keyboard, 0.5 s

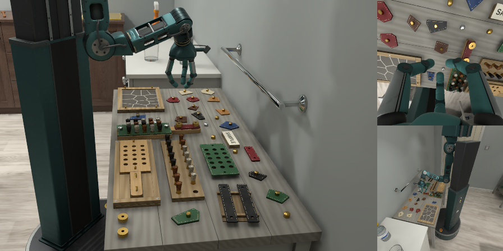R -5 429 1255, 0 100 0, -18 0 -98, 28, tips 0 -23 153, 19 11 153, -19 11 153. Base. Camera 576, 2 43 90, 100 -5 0

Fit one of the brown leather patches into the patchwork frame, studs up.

> f43 q14 B 0 0 -0.1
